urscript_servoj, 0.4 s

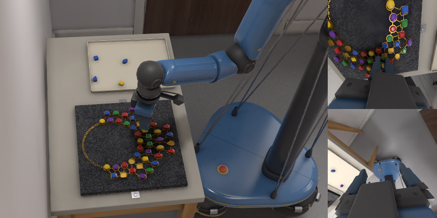R joints -27 27 86 0 -114 27, 532 11 141, 0 0 -100, 0 -100 0, 94. L joints 55 6 104 0 -110 -44, 303 531 65, 0 0 -100, 18 -98 0, 14. Torso joints 760. Base. Camera -69 1438 1387, 21 -58 -79, -90 -44 9
servoj([-0.4652, 0.4797, 1.5094, 0.0004, -1.9891, 0.4654]) # right
rq_move(0) # right
servoj([0.9573, 0.1049, 1.8070, 0.0043, -1.9143, -0.7731]) # left
rq_move(218) # left
set_torso([0.760])
set_base([0.000, 0.000, 0.0000])

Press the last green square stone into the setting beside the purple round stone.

servoj([1.0855, 0.2987, 1.5451, -0.0034, -1.8444, -0.6737]) # left
rq_move(254) # left
